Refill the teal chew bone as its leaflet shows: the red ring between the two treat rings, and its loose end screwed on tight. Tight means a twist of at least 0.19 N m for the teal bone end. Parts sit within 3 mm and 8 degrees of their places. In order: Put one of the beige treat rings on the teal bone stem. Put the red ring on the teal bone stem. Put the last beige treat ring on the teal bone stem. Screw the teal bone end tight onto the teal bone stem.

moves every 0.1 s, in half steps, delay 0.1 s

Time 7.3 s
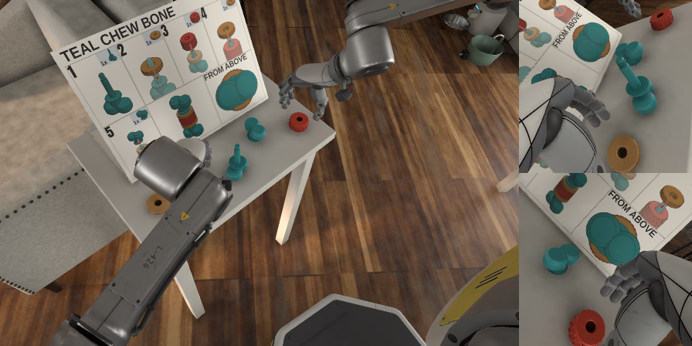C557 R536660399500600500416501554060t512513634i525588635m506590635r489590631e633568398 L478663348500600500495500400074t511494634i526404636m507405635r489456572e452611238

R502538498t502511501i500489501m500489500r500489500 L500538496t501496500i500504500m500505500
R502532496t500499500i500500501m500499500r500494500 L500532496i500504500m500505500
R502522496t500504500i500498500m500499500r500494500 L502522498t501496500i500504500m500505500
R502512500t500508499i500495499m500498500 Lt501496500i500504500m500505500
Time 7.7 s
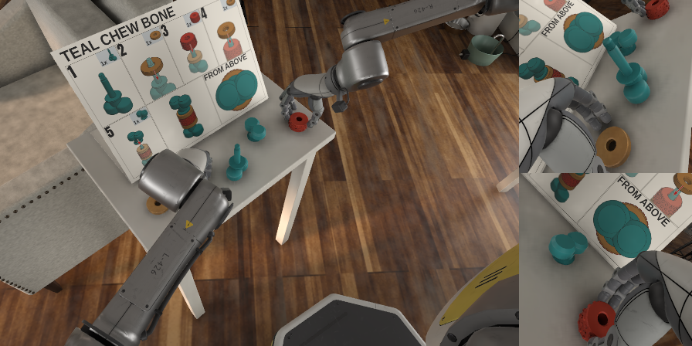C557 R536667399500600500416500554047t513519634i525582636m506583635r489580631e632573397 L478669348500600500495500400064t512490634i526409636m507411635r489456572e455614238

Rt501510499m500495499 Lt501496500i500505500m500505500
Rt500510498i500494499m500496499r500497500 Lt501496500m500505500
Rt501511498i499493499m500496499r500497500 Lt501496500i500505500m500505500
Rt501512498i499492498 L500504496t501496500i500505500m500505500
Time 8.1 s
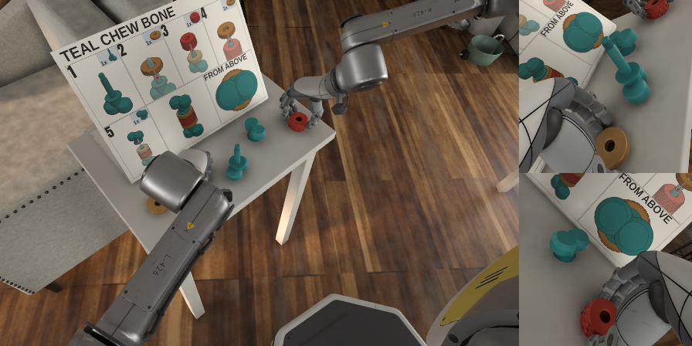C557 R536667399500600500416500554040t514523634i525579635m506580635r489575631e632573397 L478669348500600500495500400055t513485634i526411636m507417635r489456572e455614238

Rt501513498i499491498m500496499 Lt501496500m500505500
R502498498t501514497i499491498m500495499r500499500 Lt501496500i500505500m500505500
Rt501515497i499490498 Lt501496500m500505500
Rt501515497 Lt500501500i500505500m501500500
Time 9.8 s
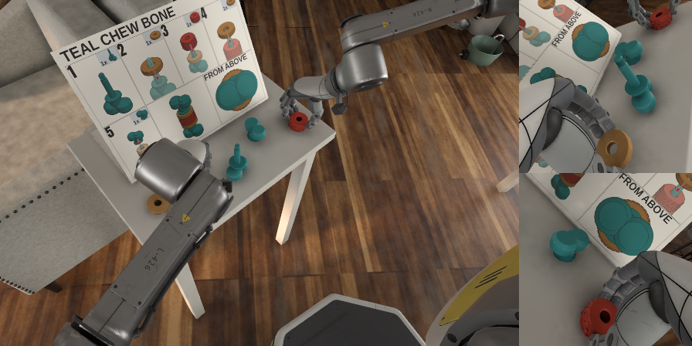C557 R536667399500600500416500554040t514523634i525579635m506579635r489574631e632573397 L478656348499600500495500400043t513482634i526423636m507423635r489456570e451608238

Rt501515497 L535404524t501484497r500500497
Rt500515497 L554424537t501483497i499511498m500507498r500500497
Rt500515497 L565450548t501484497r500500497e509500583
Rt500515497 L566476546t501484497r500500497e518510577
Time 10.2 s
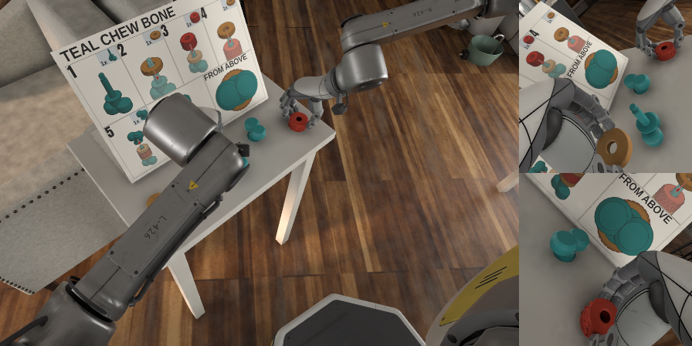C557 R536667399500600500416500554040t514523634i525579635m506579635r489574631e632573397 L488641355500600500495500400041t513481634i526423636m507424635r489456566e450606251

Rt500515497 L556492539t501483498r500499497e522514563
Rt500515497 L540500528t501483498r500499497e522516545
Rt500515497 L527502518t501483498r500499497e514510529
Rt500515497 L514500507t501483497
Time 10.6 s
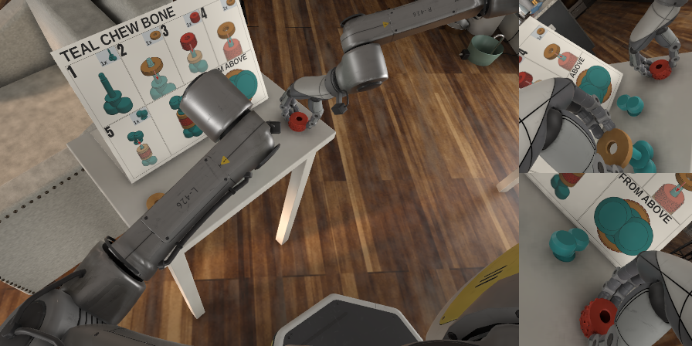C557 R536667399500600500416500554040t514523634i525579635m506579635r489574631e632573397 L497641362500600499495499400041t513481634i526424636m507424635r489455562e453608261

Rt500515497 Lt501483497r500499498
Rt500515497 L502498498t501483497
Rt500515497 Lt501483497r500498499
Rt500515497 L502500500t501483497
Rt500515497 L500504502t501483497
Rt500515497 L500510504t501483497m500506499
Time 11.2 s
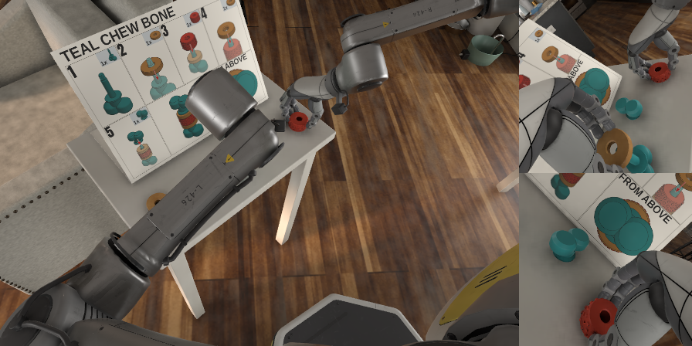C557 R536667399500600500416500554040t514523634i525579635m506579635r489574631e632573397 L498641363500600500495500400041t513481634i526424636m507424635r489453560e454608262

Rt500515497 L500512504t501483497
Rt500515497 L500514500t501483497
Rt500515497 L500516498t501483497
Rt500515497 L500518498t501483497
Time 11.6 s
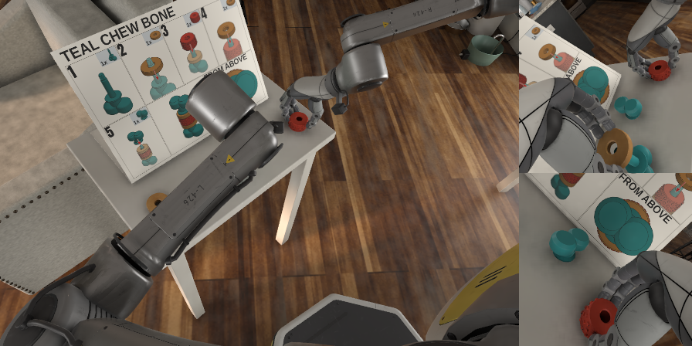C557 R536667399500600500416500554040t514523634i525579635m506579635r489574631e632573397 L497644363500600499495499400041t513481634i526424636m507424635r489453560e455610261

Rt500515497 L500520498t501483497
Rt500515497 L500522498t501483497
Rt500515497 L502528498t501483497
Rt500515497 L502534498t501483497
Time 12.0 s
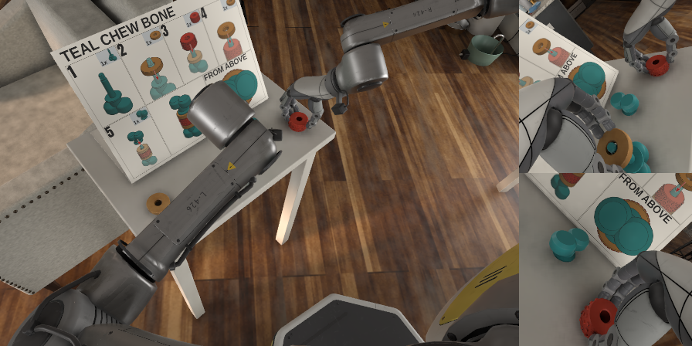C557 R536667399500600500416500554040t514523634i525579635m506579635r489574631e632573397 L497649363500600500495499400041t513481634i526424636m507424635r489453560e456612260

Rt500515497 L502536498t501483497
Rt500515497 L500534498t501483497
Rt500515497 L500528498t501483497
Rt500515497 L500522498t501483497
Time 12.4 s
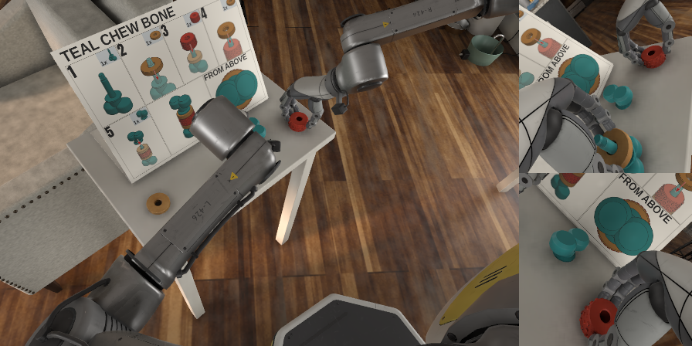C557 R536667399500600500416500554040t514523634i525579635m506579635r489574631e632573397 L497656363500600499495499400041t513481634i526424636m507424635r489453560e459615259

Rt500515497 Lt501483497
Rt500515497 Lt501483497
Rt500515497 Lt501483497
Rt500515497 Lt501483497
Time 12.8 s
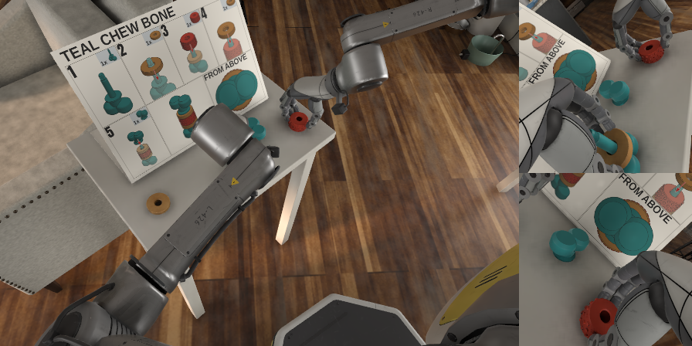C557 R536667399500600500416500554040t514523634i525579635m506579635r489574631e632573397 L497658363500600500495500400041t513481634i526424636m507424635r489453560e459616258

R500496498t500515497 L500500498t501487498i499508499m500505499
R500478498t500515497 Lt500496500i500503500m500502500
R500456498t500515497 L502500498t500501500i500499500m500499500
R498426496t500515497 L502498498
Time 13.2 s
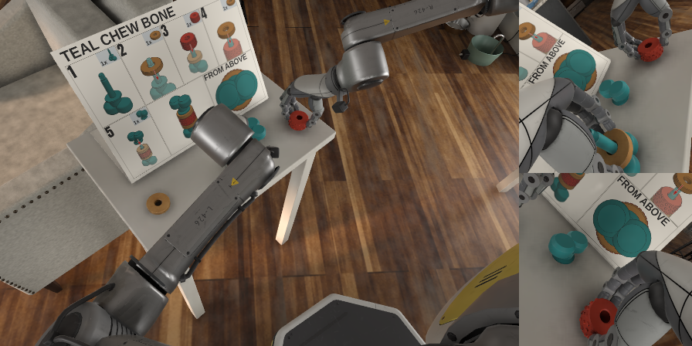C557 R536663399500600500416500554040t514523634i525579635m506579635r489574631e633571398 L497659363500600500495500400043t513483635i527423636m507423636r489453560e459616258

R493406490t500515497 L500494498m500499500
R477398475t500515497 L496480496t500501500i500499500m500499500
R460406458t500515497 L486466491t500503500i500497500m500497500
R439428441t500515497 L461460476t499505500i499491500m500492500r500502503
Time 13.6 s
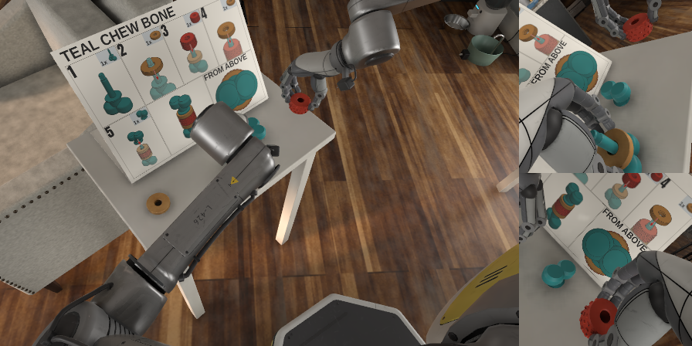C557 R532644395500600500416500555040t514523634i525579635m506579635r489574631e632560400 L496655363500600500495500400047t513484634i527421636m507421635r489453560e458615258

R426454428t500515497 L436464460t499507500i499489500m500489500r500503507
R418478419t500515497 L417476449t499508500i499489500m500488500r500503507
R416492419t500515497 L411486447t499509499i500490499m500489499r500501506
R418500421t500515497 L407494445t499509499i500491499m500490499r500500504e460446428
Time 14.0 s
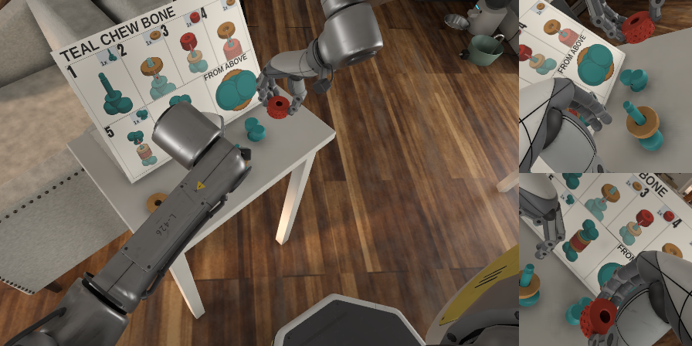C557 R515638380500600500416501554040t514523634i525579635m506579635r489574631e613560398 L480650353500600500495500400070t511494634i526407636m507407635r489456568e449606245

R424502424t500515497 L407500445t499505500m500494500r500500503
R434500432t500515497 L411508445t500501500
R447500445t500515497 L419516451
R464500462t500515497 L438528462r500500501
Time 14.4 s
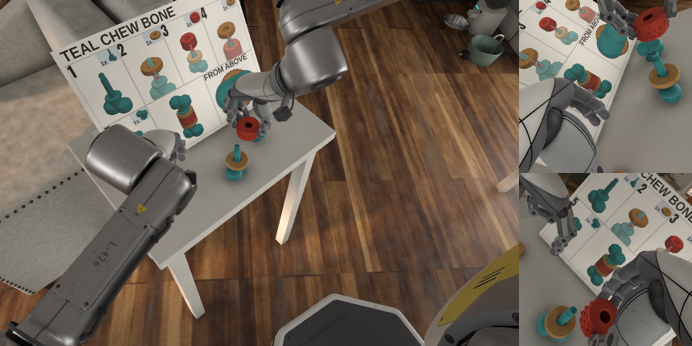C557 R501639366501600500416501554040t514523634i525579635m506579635r489574631e596564393 L462652342500600500495500400080t511498634i526401635m507401635r489456571e444596231

R479498475t500515497 L457536474
R491498487t500515497 L479536487
Rt500515497 L492526494
Rt500515497 L502514498
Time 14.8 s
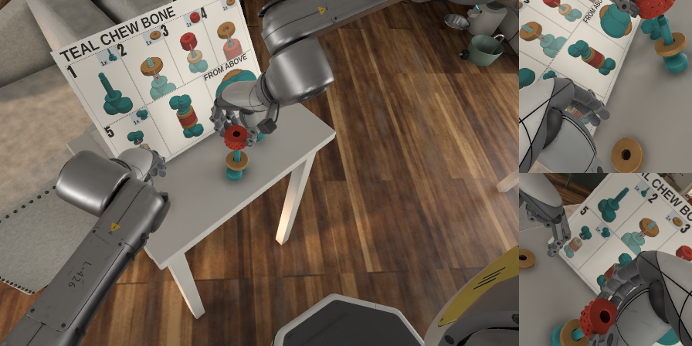C557 R497639362500600500416501554040t514523634i525579635m506579635r489574631e591564392 L455659339500600500495500400080t511497634i526401635m507401635r489456571e444596227

Rt500515497
Rt500515497
Rt500515497
Rt500515497
Rt500515497
R504498500t500515497
R504498502t500515497 L504498500
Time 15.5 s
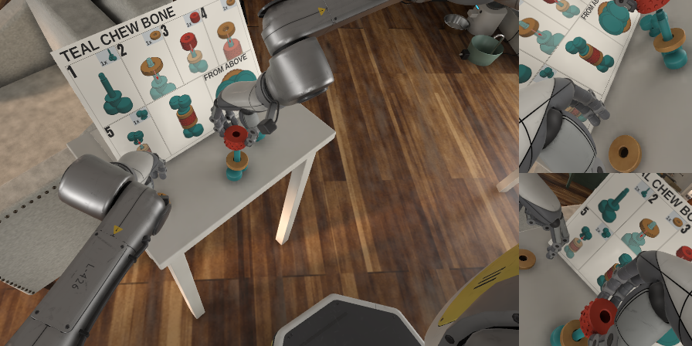C557 R497639362500600500416500554040t514523634i525579635m506579635r489574631e592564392 L455660339500600500495500400080t511497634i526401635m507401635r489456571e445597227

Rt499515497
R504498500t499515497
Rt499515497
Rt499515497
R504500498t499515497 L502504500t501496500i500505500m500504500
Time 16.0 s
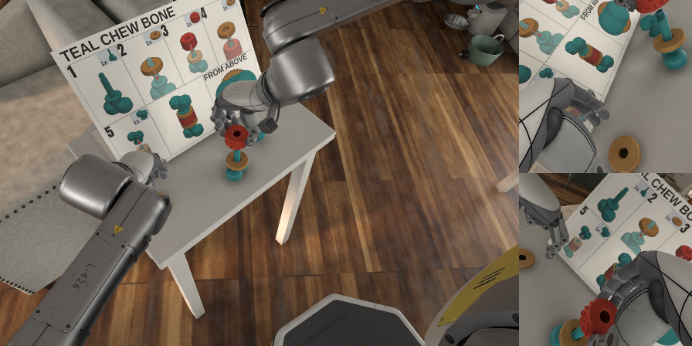C557 R498639362500600500416500554040t514523634i525579635m506579635r489574631e592564392 L456660339500600500495500400080t511497634i526401635m507401635r489456571e445597227

R506506496t499515497 L502518500t501495500i500506500m500505500
R506512496t499515497 L502532498t501495500i500506500m500505500
R504514498t499515497 L502536498t501495500i500506500m500505500
R504514498t499515497 L502532500t501495500i500506500m500505500
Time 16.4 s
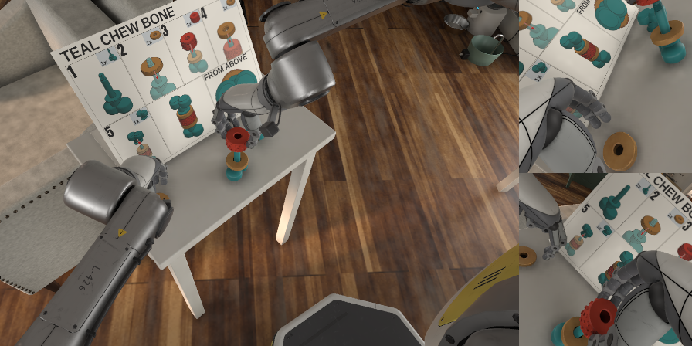C557 R498641362500600500416500554040t514523634i525579635m506579635r489574631e592566392 L455666339500600500495500400067t512492634i526409635m507407635r489456571e446600227

R504516498t499515497 L502524500t501495500i500506500m500505500
R504518498t499515497 L502514498t501495500i500505500m500505500
R502520500t499515497 Lt501496500i500505500m500505500
R502522500t499515497 Lt501496500i500505500m500505500
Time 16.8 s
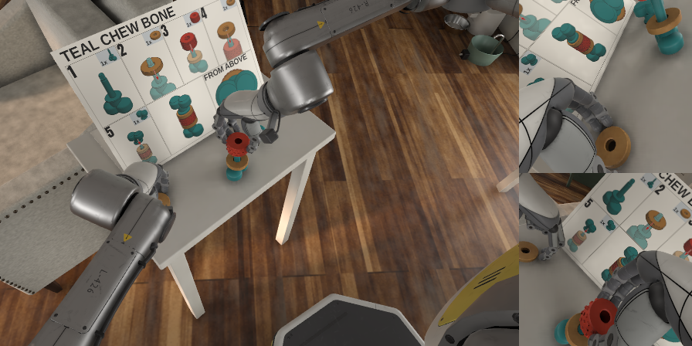C557 R498646362500600500416500554040t514523634i525579635m506579635r489574631e592568391 L455669339500600500495500400055t513485634i526416635m507412635r489456571e447602228

R502526500t499515497 Lt501496500i500504500m500505500
R502528498t499515497 Lt501496500i500504500m500505500
R502528498t499515497 Lt501496500i500504500m500505500
R504524498t499515497 Lt501496500i500504500m500505500
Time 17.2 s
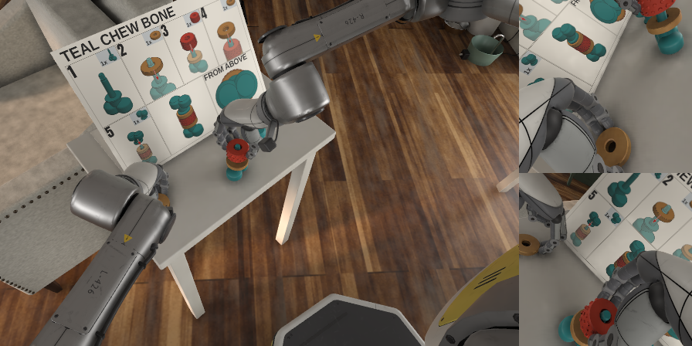C557 R498652362500600500416501554040t514523634i525579635m506579635r489574631e591572390 L455669339500600500495500400046t513481634i526419635m507418635r489456571e447602228

R504518500t499515497 Lt500501500i500500501m500505500
R502510500t499515497 Lm500505500
Rt499515497 Lt500495499i500503499m500501499r500500499
Rt499515497 Lt501486499i499506499m500502499r500500497
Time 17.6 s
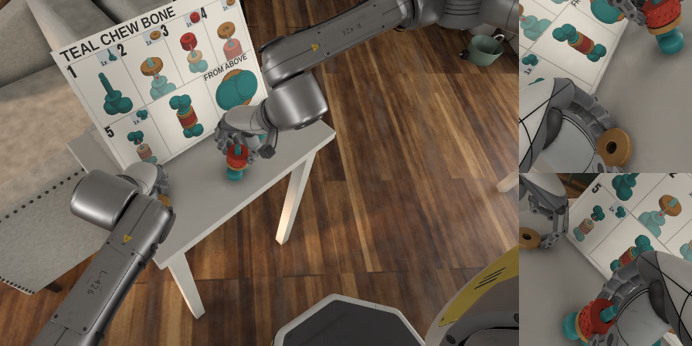C557 R498654362500600500416500554040t514523634i525579635m506579635r489574631e591574390 L455669339500600500495500400045t513482634i526419636m507422635r489456571e447602227

Rt499515497 Lt502481497i499508498m500505498
Rt499515497 Lt501485498m499507498r500500497
Rt499515497e490484499 Lt501485497i499510498m499509498r500500497
Rt499515497e470448498 Lt501485498r500500497
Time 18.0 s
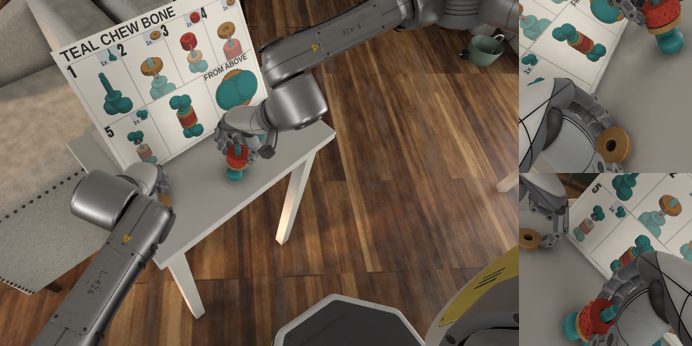C557 R498654362500600500416500554040t514523634i525579635m506579635r489574631e591573390 L455669339500600500495500400042t514479634i526420635m506421635r489456567e447602228

Rt499515497e456418496 Lt501485497m500508498r500500497
Rt499515497e447410487 Lt501484497i499509499r500499497
Rt499515497e443410479 Lt501484497r500499497
R502498498500500500500t499515497e440414471 Lt501484497r500499497
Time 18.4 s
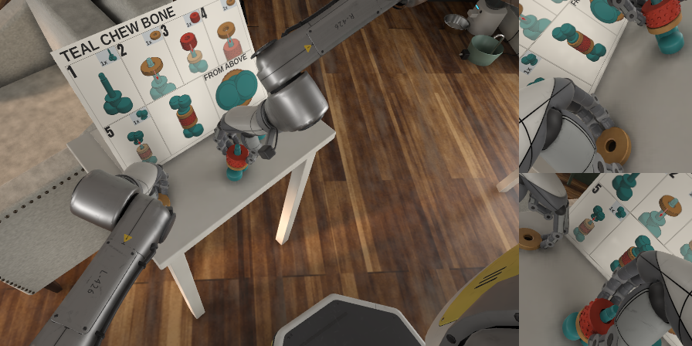C557 R498655362500600500416500554040t514523634i525579635m506579635r489574631e581555387 L455669339500600500495500400042t514479634i526420635m507422635r489455563e447602228

Rt499515497e440418463 Lt501484497
R504496500t499511498i499493499m500497499e446428461 Lt500484497r500499498
R504498500t500503500i500498500m500499500e464462472 Lt500484497
Rt500499500i500501500m500501500e485484487 L504494500t500484497r500499499
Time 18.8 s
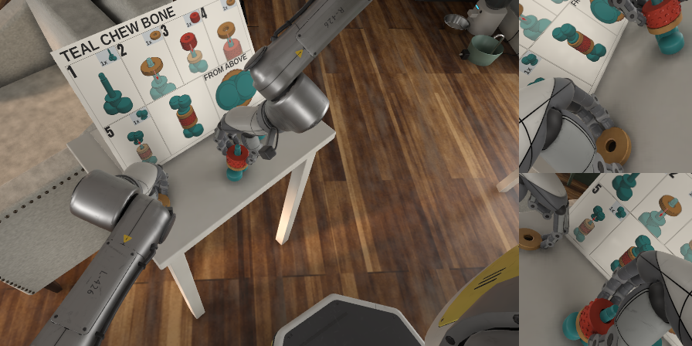C557 R498655362500600500416500554041t514523634i525579635m506580635r489574631e571541381 L455669339500600500495500400042t514479634i526420635m507422635r489454561e447602228

Rr500501500 L504476500t500484497
R504492500i500501500m500501500r500502500 L504454500t500484497
R504474500t500499500i500501500m500501500r500502500 L504426500t500484497
R506454502t500497500i500503500m500503500r500504500 L508408502500500500500t500484497
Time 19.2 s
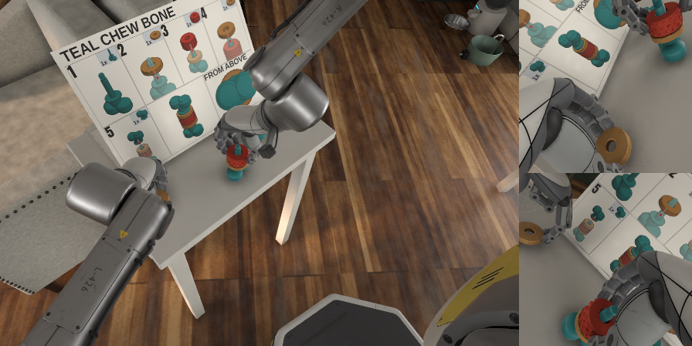C557 R498653362500600500416500554044t514521634i525581635m506581635r489575631e571539380 L456661339500600500495500400042t514479634i526421636m507422635r489454560e445598227

R513430513t499492500i500507500m500507500r500509500 L523398511t500484497
R525420527498500502500t498490500i500509500m500509500r500514500 L543402520t500484497
R539430548488500507500t498489500i500511500m500511500r500515500 L566424534t500484497
R551450563477498513500i500507500m500507500r500511500 L584448547t500484497
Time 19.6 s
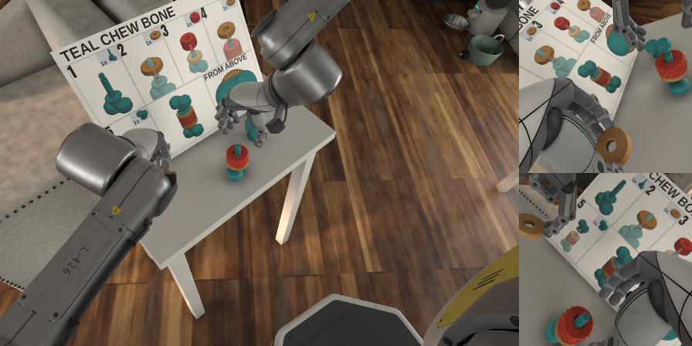C557 R502638367498600497416500554064t512511634i525591635m507591635r489590631e581527384 L463642343500600500495500400042t514479634i526421636m507422635r489454560e442592232

R558472573471498518500 L595476553t500484497
R562488578467498520500 L599492554t500484497
R564500576465498520500 L597502550t500484497
R558504575465498522500 L590504547t499484497
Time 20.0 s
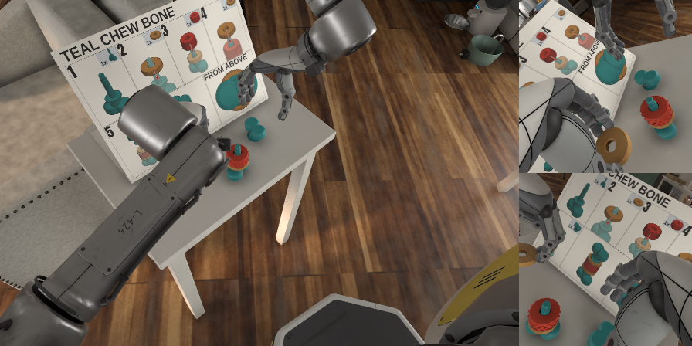C557 R514635382485596475415501553071t511507634i525594635m506595635r489595631e602525393 L483640354500600500495500400042t514479634i526421636m507422635r489454560e446601249

R556504577467498522500e491470489 L578504540t499484497
R558504577467498522500e496494498 L562504532t499484497
R562506574465498520500e523530515 L545502523t499484497
R562508574465498520500e547554525 L531502514t499484497
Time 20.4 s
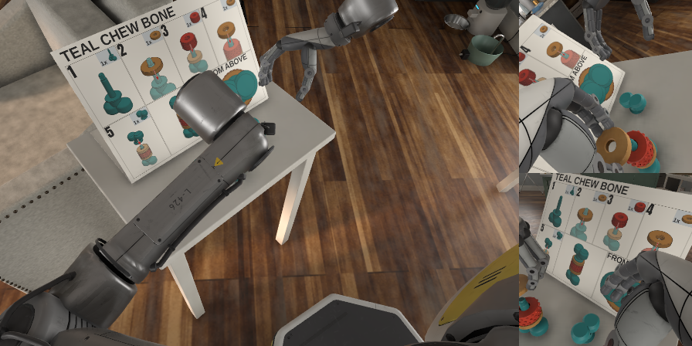C557 R524635397472583453414500551071t511507634i525594635m506595635r489595631e605524394 L496641362500600500495500400042t514479634i526421636m507422635r489454560e452607261

R556508567469498518500e545564525 L518498507t499484497m500507498
R547508557475498515500e533562518 L506498500t499484497
R534504540481500511500e519552513 Lt499484497
R521502523488500507500e508536506 Lt499484497
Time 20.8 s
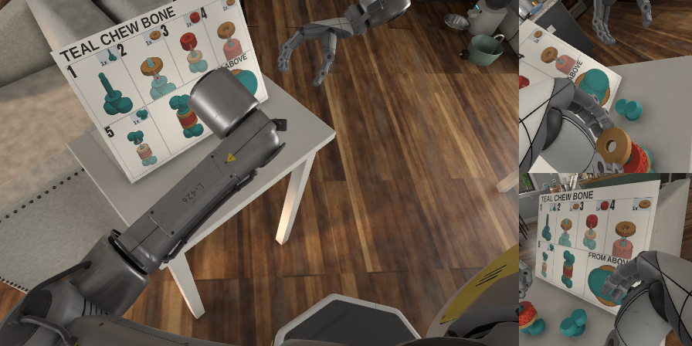C557 R534636409464569437413500550071t511507634i525594635m506595635r489595631e613535398 L498641363500600500495500400042t514479634i526421636m507422635r489454560e453608262

R509500511 Lt499484497
Lt499484497
L500498498t499484497
Lt499484497
Lt499484497
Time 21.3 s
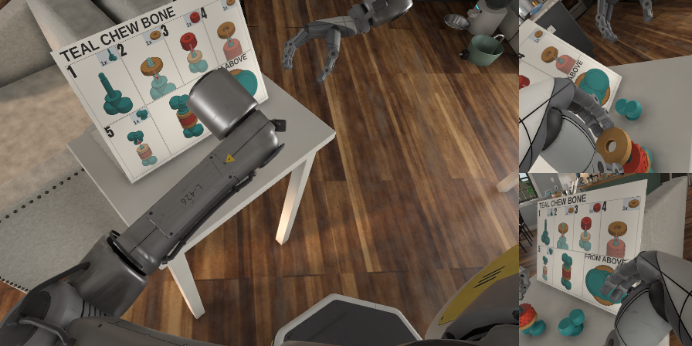C557 R535637411463567436413500550071t511507634i525594635m506595635r489595631e614536398 L498641363500600500495500400042t514479634i526421636m507422635r489454560e453608262

Lt499484497
L498500498t498484497
R498496496 Lt498484497
Lt498484497
L500498496t498484497
Lt498484497
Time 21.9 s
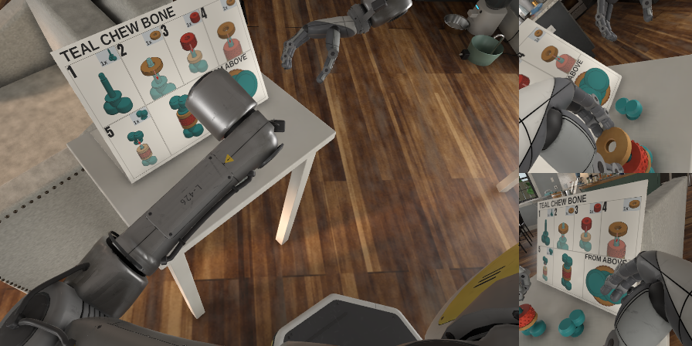C557 R534636410463567436413500550071t511507634i525594635m506595635r489595631e614536398 L498641363500600500495500400042t514479634i526421636m507422635r489454560e453608262

Lt498484497
L502502498t498484497
L502506498t498484497
L502510498t498484497e502498500
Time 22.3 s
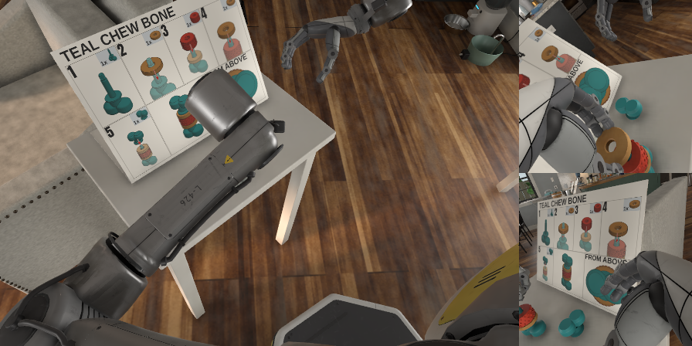C557 R534636410463567436413500550071t511507634i525594635m506595635r489595631e614536398 L498641362500600500495500400042t514479634i526421636m507422635r489454560e453608261

L500514498t498484497
L500516498t498484497
L502518498t498484497
L500518500t498484497
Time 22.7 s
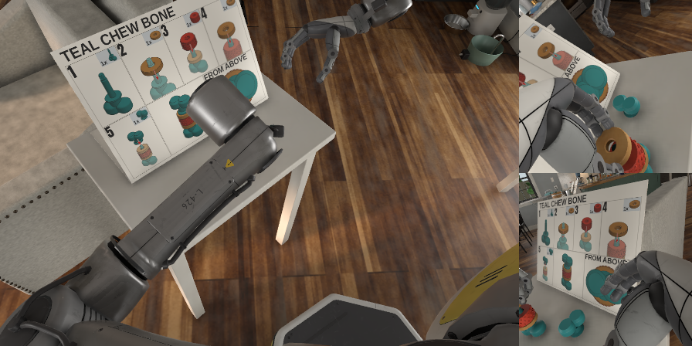C557 R534636410463567436413500550071t511507634i525594635m506595635r489595631e614536398 L498645362500600500495500400042t514479634i526421636m507422635r489454560e454609261

L500518498t498484497
L502516498t498484497
L502514498t498484497
L502510498t498484497
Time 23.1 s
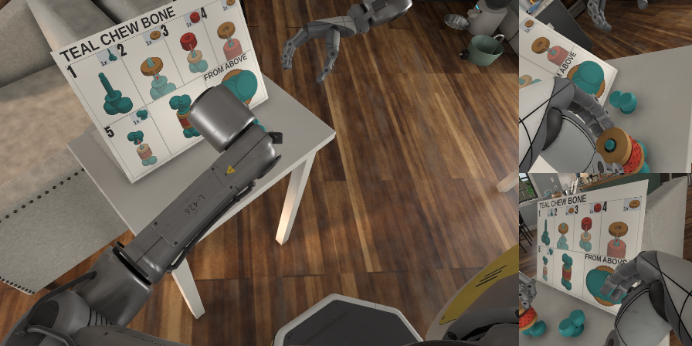C557 R534636410463567436413500550071t511507634i525594635m506595635r489595631e614536398 L498649363500600500495500400042t514479634i526421636m507422635r489454560e455611260

L500504498t497484497
Lt497484497
Lt497484497
Lt497485497
Lt499493499i500504499m500503499
L502500498t500501500i500499500m500500501
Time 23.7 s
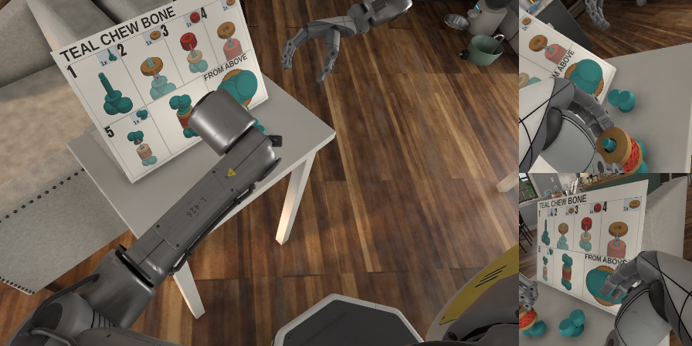C557 R534636410463567436413500550071t511507634i525594635m506595635r489595631e614536398 L498650363500600500495500400042t514479634i526421636m507422635r489454560e455611259

Lm500499500
L500498498i500499500
L500486500t500501500i500499500m500499499
L502468502i500498500m500498500
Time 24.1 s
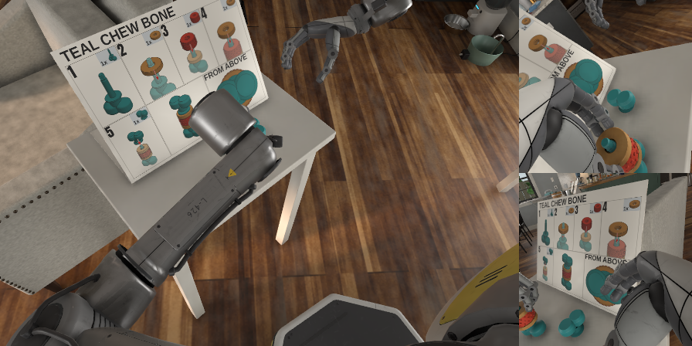C557 R534636410463567436413500550071t511507634i525594635m506595635r489595631e614536398 L498650362500600500495500400045t513481634i526419636m507420635r489454560e455611260

L509458517500502500500t499505500i500495500m500494500r500500501
L516458537500508500500i500494500m500493500r500502505
L521470547500518500500r500503507
L519484547500528500500r500502507
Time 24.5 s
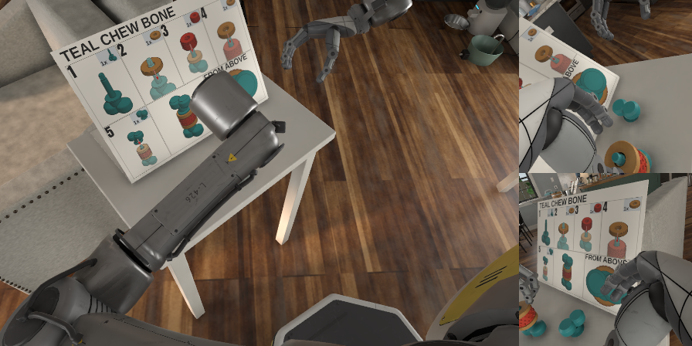C557 R534636410463567436413500550071t511507634i525594635m506595635r489595631e614536398 L500642368500600500491500400056t513485634i526414636m507414635r489455563e454606268

L518494541502534500500r500501506
L516496539502536500500r500500504
L516498539500538500500
L516498539500538498500
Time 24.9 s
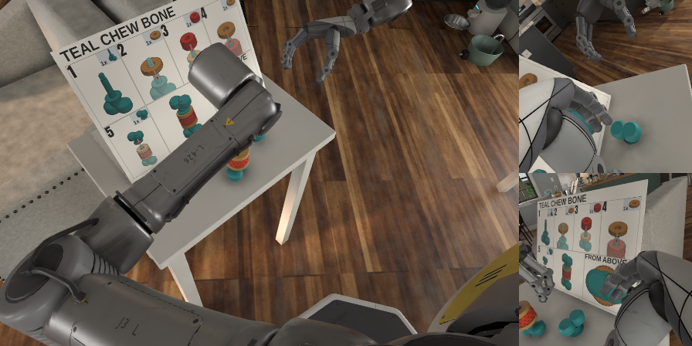C557 R534636410463567436413500550071t511507634i525594635m506595635r489595631e614536398 L503641377499600500467500406057t513486634i526413636m507412635r489457571e454600277

L516500539500538498500
L516506539500536500500
L514514535502536500500
L512524529502536498500
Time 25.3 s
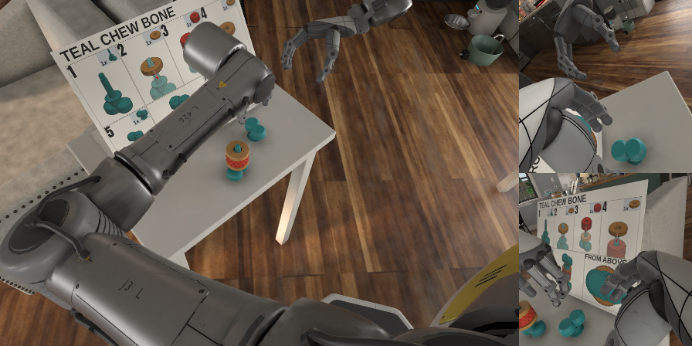C557 R535636410463567436413500550071t511507634i525594635m506595635r489595631e614536398 L507643386499600499443499418058t513486634i526413636m507412635r489457571e456594287

L509532519502538498500
L506538508500538500500
L502536502500532500500
L500528500500526500500
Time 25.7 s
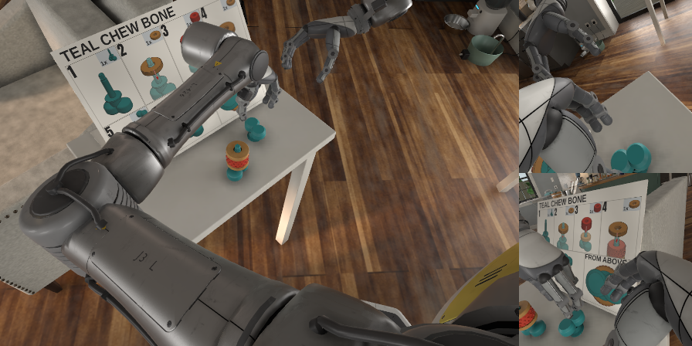C557 R535636410463567436413500550071t511507634i525594635m506595635r489595631e614536398 L508650390500600500423499436058t513486634i526413636m507412635r489457571e460593293

L500516498500516500500
L500506496
hold
hold
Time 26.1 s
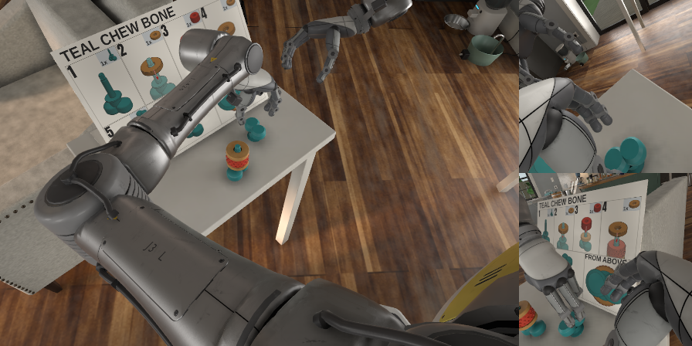C557 R535636410463567436413500550071t511507634i525594635m506595635r489595631e614536398 L508654390500600500417500444058t513486634i526413636m507412635r489457571e461593294

L500500498t500499500
L500514498t501496500i500504500m500504500
L500528498t501495500i500505500m500505500
L500538498t501495500i500505500m500505500
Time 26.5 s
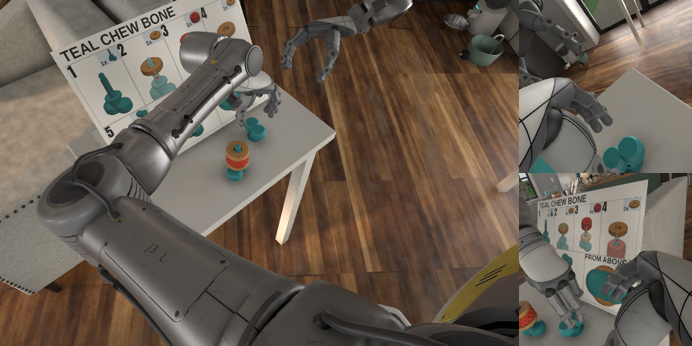C557 R535636410463567436413500550071t511507634i525594635m506595635r489595631e614536398 L508657390500600499417500444051t513483634i526416636m507416635r489457571e462595295

L500538498t501496500i500505500m500505500
L500532498t501496500i500505500m500505500
L502522498t501496500i500505500m500505500
Lt501496500i500505500m500505500
